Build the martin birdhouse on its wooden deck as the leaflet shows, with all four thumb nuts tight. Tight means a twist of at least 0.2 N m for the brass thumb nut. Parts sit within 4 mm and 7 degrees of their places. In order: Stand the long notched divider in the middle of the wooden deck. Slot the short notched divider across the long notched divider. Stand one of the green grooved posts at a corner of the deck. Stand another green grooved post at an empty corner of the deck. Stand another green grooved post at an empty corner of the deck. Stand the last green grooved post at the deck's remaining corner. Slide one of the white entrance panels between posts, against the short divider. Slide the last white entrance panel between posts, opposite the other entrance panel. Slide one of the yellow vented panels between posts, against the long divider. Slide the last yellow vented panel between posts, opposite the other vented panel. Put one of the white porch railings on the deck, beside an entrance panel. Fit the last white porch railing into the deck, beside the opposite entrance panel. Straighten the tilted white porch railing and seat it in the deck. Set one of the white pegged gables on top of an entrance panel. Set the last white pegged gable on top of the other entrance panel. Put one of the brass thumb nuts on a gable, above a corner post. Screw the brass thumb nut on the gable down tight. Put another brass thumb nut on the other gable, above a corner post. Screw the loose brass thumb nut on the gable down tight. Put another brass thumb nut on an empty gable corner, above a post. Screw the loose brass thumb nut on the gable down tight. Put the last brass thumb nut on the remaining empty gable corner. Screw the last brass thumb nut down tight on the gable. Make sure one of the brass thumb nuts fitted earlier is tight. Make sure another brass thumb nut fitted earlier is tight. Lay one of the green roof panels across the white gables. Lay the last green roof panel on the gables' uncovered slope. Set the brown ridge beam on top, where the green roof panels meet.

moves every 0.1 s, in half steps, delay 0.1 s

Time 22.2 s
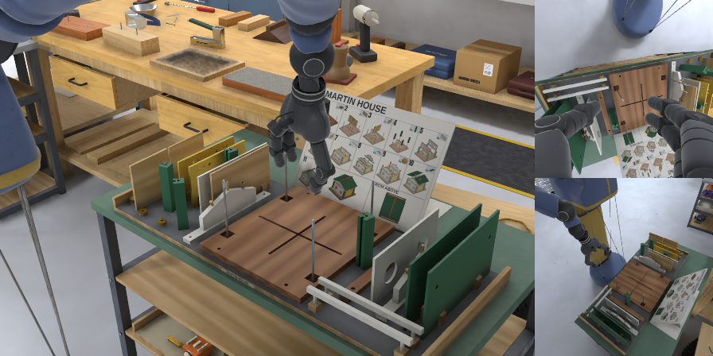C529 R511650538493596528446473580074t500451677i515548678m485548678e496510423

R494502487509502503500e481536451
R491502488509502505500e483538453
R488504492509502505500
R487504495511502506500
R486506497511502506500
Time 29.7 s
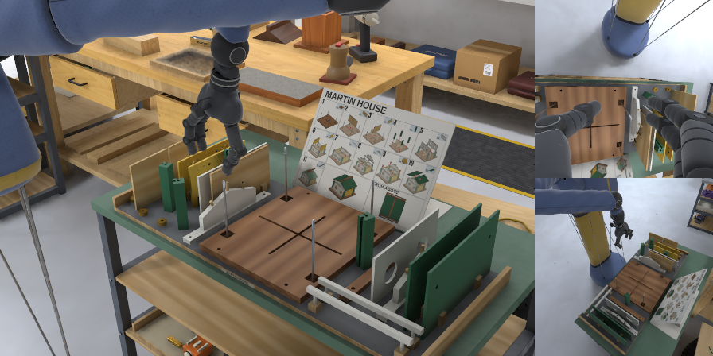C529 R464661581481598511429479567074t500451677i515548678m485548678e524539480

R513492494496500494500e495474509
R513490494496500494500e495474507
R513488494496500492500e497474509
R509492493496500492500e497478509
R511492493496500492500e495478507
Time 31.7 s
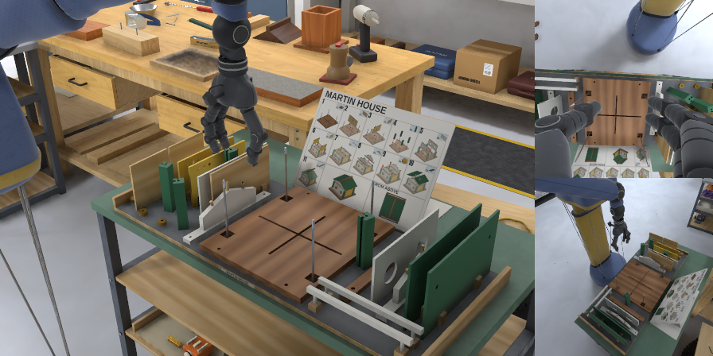C529 R477654574499600501426499568074t500451677i515548678m485548678e520518488

hold
R497496501
hold
hold
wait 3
R497496497
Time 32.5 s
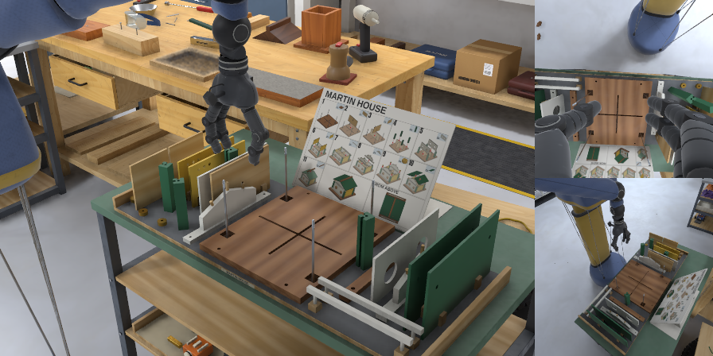C529 R478654574500600500426500568074t500451677i515548678m485548678e520518488

hold
hold
hold
R496486501e503512486
R494474504t500503500i500497500m500497500e505520480
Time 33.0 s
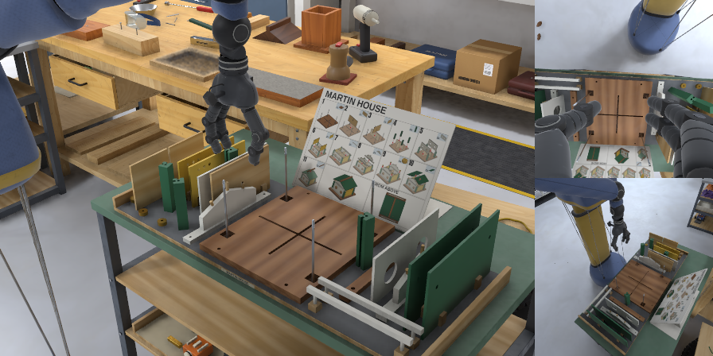C529 R478653574500600500426500568074t500451677i515548678m485548678e520518487

R484476520t500506499i500495499m500495499e504512508
R473486541t500503500i500497500m500497500
R461504567500498500500t500505500i500496500m500496500
R453524579t500514498i500489499m500489499
R450536582t500502500i500498500m500498500e500520602
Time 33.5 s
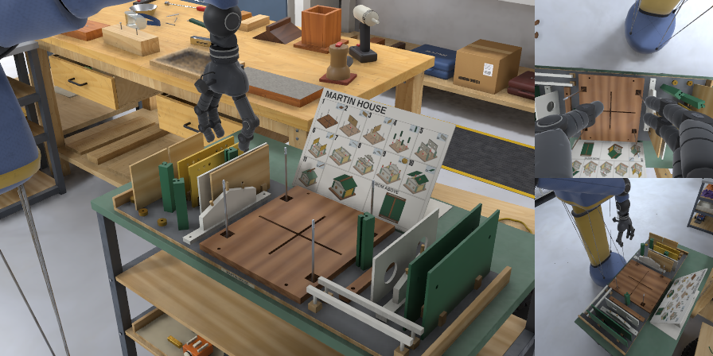C529 R470653587500600500426500567060t500459676i515542678m485542678e520520504

R450536582501500503500t500511498i500491499m500491499e494524600
R450534582t500498501i500499501m500499501e492528595
R450536580504498501500t500507499i500495499m500495499e488532593
R450538582t500499501i500499500m500499500e484532594
R449536584t500506499i500495499m500495499
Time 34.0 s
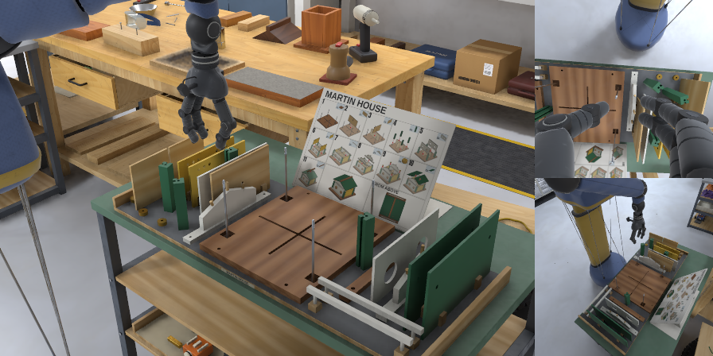C529 R457664610498600501425498566046t500466676i515535677m485535677e516527534

R449536584t500500501i500498501m500498501
R449536584504498501500t500505499i500496500m500496500e475538582
R450538582t500515496i500489498m500489498e471538581
R450536580t500503500i500496500m500496500e467538582
R450536582504500501500t500500501e464540578
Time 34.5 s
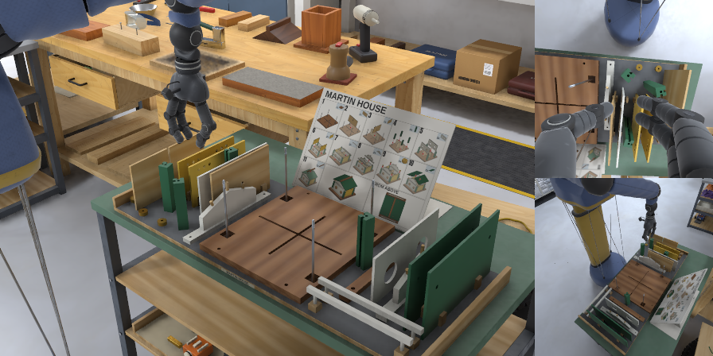C529 R443675634498600501425497566027t500477674i515526677m485526677e507536560

R449538584504498501500t500504500i500494500m500494500e463542574
R451536584t500499501i500500501m500500501e459542573
R451536584t500509498i500493498m500493498e455542573
R450538582502500501500t500499502i500499501m500499501e454542569
R454538577504498501500t500503499i500496499m500496499e455538560
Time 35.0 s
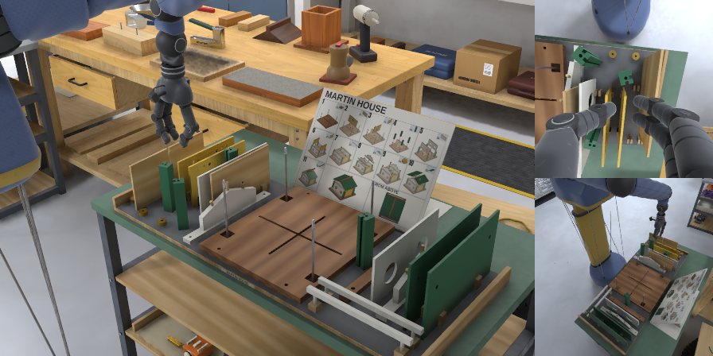C529 R430686657496600502424496565021t500479675i515523677m485523677e494547582

R463532563t500511496i500490497m500490497
R471524547t500499501i500500501m500500501
R482516527t500504500i500497500m500497500
R489514513t500495504i500502503m500502503
R496508505t500504499i500496499m500496499
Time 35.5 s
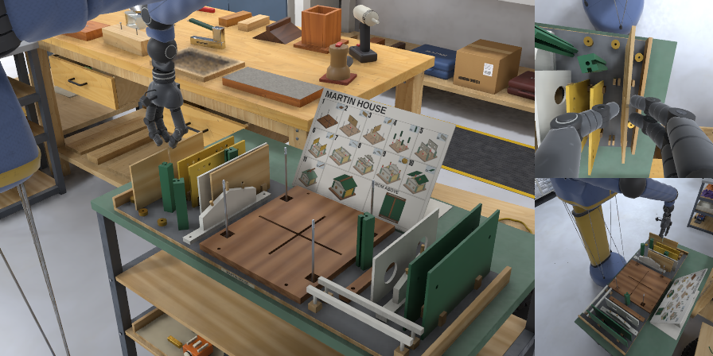C529 R423693669496600503424495564015t500482675i515519677m485519677e486554591

R497504501t500514494i500488496m500488496
Rt500498501i500501501m500501501
Ri500504502m500504502
hold
hold
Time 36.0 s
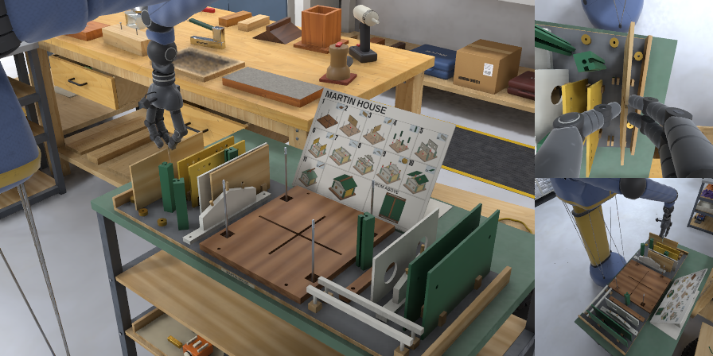C529 R423694669496600504424494564015t500480676i515518678m485518678e486555592

R497504503
R494510504
R492522506
R492530506
R495526502
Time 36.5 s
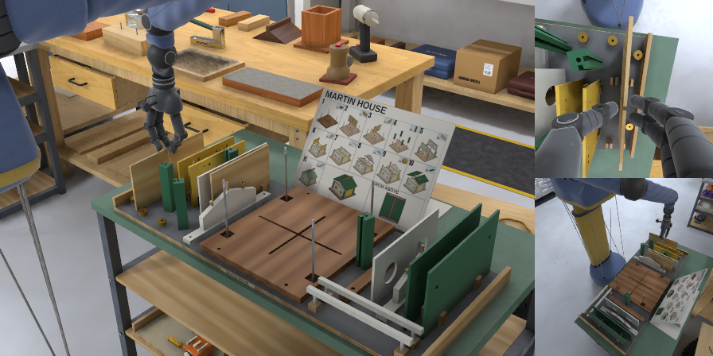C529 R422698670496600503424494564017t500479677i515519678m485519678e485558593

R498514499
R498506499
hold
hold
Rt500504500i500496500m500496500
Rt500505500i500495500m500495500
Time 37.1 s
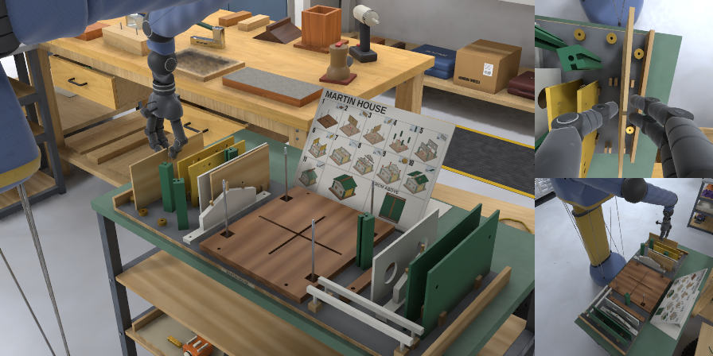C529 R422701670496600504424494564016t500480677i515519678m485519678e485560593

Rt500505500i500495500m500495500
Rt500505500i500495500m500495500
Rt500505500i500495500m500495500
Rt500505500i500495500m500495500
Rt500501500i500494500m500494500
